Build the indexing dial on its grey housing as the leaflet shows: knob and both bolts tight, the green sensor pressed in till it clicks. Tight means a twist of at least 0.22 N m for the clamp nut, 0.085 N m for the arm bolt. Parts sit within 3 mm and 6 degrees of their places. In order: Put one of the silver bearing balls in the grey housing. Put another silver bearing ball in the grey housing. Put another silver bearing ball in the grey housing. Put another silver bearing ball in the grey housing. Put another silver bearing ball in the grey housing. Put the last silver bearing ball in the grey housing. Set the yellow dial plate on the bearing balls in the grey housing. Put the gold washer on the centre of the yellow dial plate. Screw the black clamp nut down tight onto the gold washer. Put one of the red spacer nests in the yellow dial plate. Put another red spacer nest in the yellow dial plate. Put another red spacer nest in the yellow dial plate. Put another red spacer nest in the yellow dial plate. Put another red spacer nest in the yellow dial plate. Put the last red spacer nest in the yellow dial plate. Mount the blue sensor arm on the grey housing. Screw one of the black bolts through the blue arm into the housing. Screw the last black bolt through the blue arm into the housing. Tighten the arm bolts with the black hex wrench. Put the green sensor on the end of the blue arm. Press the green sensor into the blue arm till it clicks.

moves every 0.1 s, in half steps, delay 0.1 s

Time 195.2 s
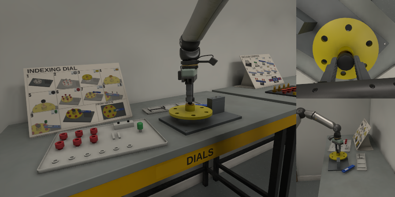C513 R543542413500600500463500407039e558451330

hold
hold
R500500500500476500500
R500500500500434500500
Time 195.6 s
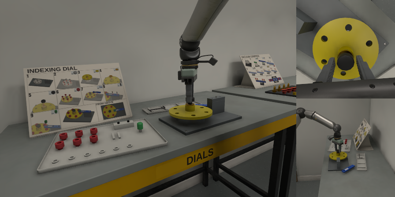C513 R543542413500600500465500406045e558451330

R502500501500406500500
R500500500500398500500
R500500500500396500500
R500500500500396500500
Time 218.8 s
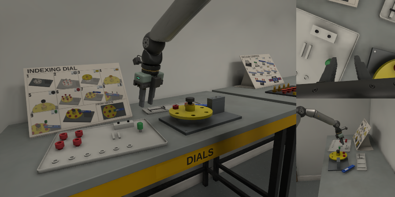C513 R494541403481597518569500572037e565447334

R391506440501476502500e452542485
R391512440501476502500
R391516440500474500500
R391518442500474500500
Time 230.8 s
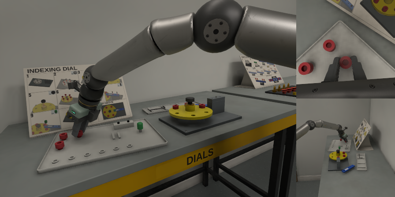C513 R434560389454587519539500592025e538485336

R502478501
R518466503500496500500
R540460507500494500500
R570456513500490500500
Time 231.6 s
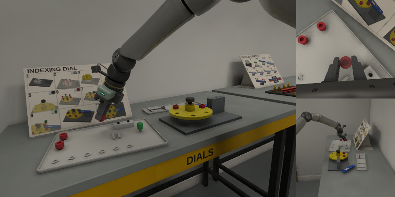C513 R458547393451586514527499596025e553461339

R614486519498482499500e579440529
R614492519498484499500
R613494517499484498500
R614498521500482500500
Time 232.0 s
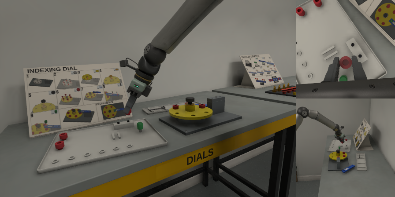C513 R486544398450587507513499599025e575444347

R614500521498482501500
R616502520498482499500
R614502519499482498500
R605504517500484500500
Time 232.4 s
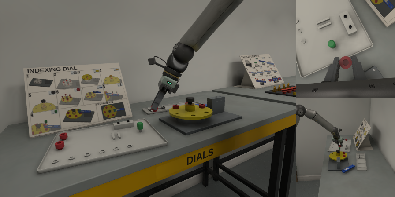C513 R511544403450587500499499600025e591438352

R590506515498488501500
R566508512498490499500
R544510508499494498500
R521510502
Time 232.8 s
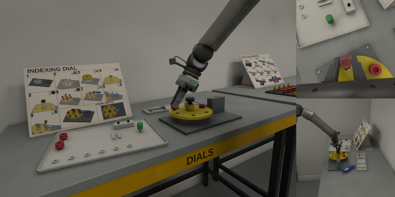C513 R527546406450587496492500600025e599436354

R506504500
hold
hold
R501508502500498500500
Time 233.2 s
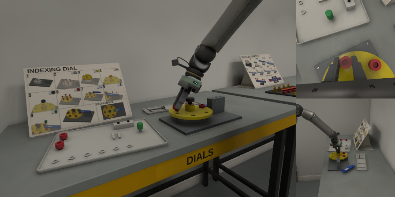C513 R527546406450587496492500600025e599436354

R501518502
R500520500
R499516498
R500512500
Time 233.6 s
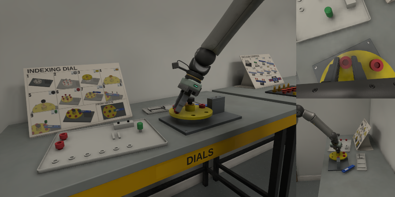C513 R528550406450587495491500600025e599438357

hold
hold
hold
R498500501500500500510
R498500501500500500509
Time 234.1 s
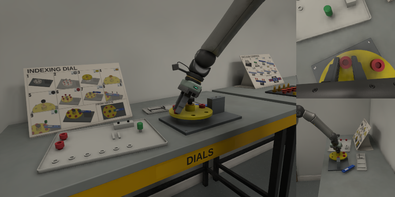C513 R528550406450587495491500600025e599438357

hold
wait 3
R500488500
R498476499
R486464494500502500500
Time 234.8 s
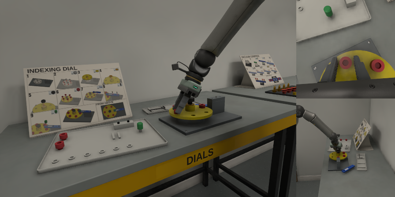C513 R527549406450587495491500600034e599437356

R468458489500504500500
R437468477501506498500
R408484469501510498503
R391494463499512498500
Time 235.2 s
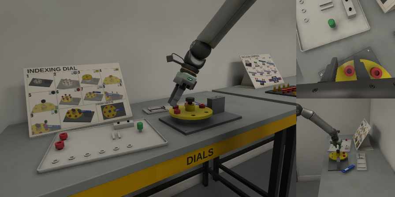C513 R517541402451587498495500600035e593436350

R393498461499512498500
R390500459501512498500
R390500459501512498500
R391502461499512498500
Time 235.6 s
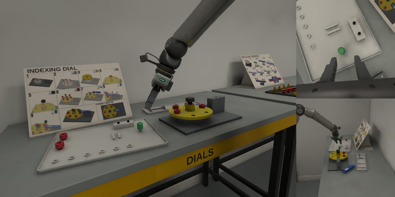C513 R496541394453588501503500600037e583439346

R391502463499512498503
R391506461499512498500
R392508459499512498500
R393512461501512498500
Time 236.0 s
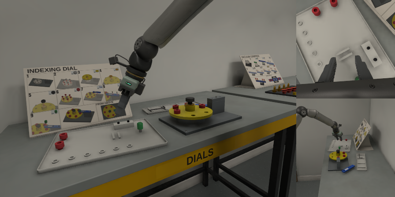C513 R472542385455589505512500599040e566447340

R391516463501510498500
R393520461499510498500
R395522462499512498500
R402522464500512500500
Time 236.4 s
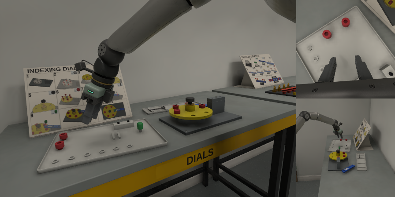C513 R445546375458590509521500598040e545467331

R414522471500510500500
R436516479500506500500
R456512486500504500500
R479506494
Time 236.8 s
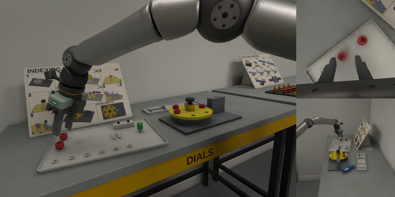C513 R429550369460591512527500596040e536486330

hold
hold
hold
R500510500
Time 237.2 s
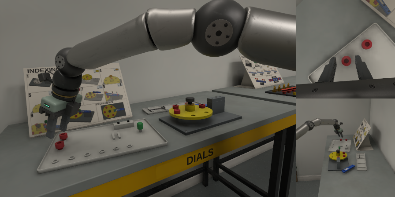C513 R427550368460591512528500596040e536487330

R501520502
R501532502
R500538500
R500534500
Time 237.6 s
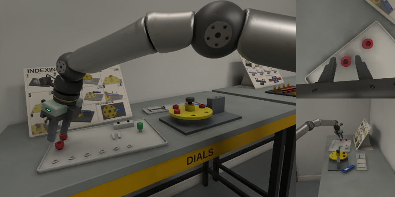C513 R428556368460591512528500596040e535489330

R500526500
R500514500
hold
hold
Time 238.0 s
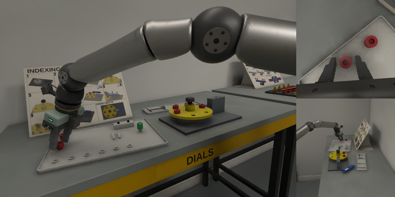C513 R427560368460591512528500596040e534490330

R500500500500500500460
hold
hold
hold
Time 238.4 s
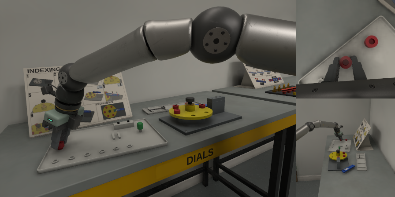C513 R427560368460591512528500596025e534490330

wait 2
R500490500
R502478501
R516462506
R534450511500498500500
R561438516500496500500
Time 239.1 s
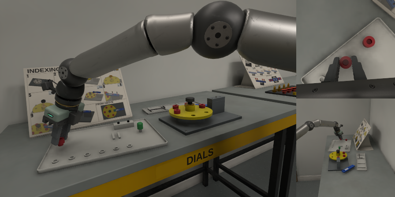C513 R429556369460591512528500596025e536486330

R583436522500496500500
R595436524500496500500
R598440523499496498500
R601448525499496498500e570416498
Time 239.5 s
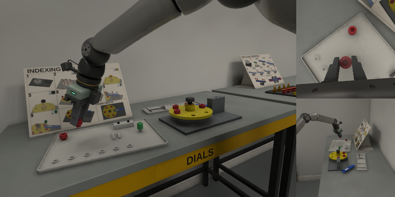C513 R445542373458590511525500597025e548463330

R606454527499494498500
R608462529499494498500
R609468531499496498500
R610476528499496498500
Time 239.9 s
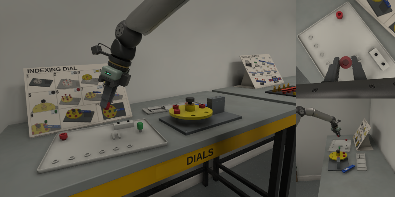C513 R471531380458590509521500598025e569442331

R613482530499494498500
R613488531499494498500
R613494530499494498500
R613498530500494500500
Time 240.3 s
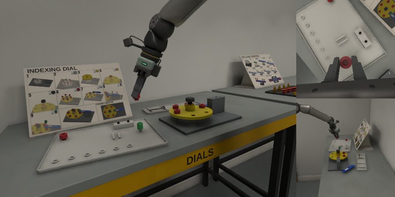C513 R496527387458590508517500599025e586433332

R613500531500496500500
R613500531499496498500
R615502529499494498500
R613506530500494500500
